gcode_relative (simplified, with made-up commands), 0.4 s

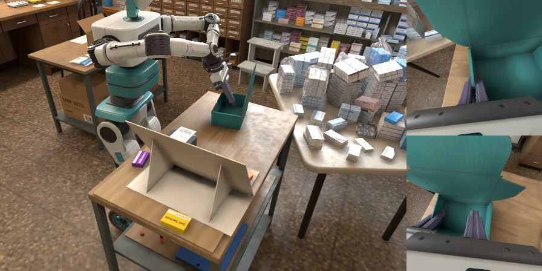R 552 0 126, 43 13 -89, 7 -99 -11, 0. L 536 156 23, 57 3 -82, 5 -100 0, 8. Base. Camera 819 -1245 811, -25 78 -58, 94 33 3

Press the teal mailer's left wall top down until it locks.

T1 G91 G1 X5.7 Y101.9 Z-7.0 A11.3 B17.4 C5.3 S0.0
T2 G91 G1 X0.0 Y0.0 Z0.0 A0.0 B0.0 C0.0 S0.0
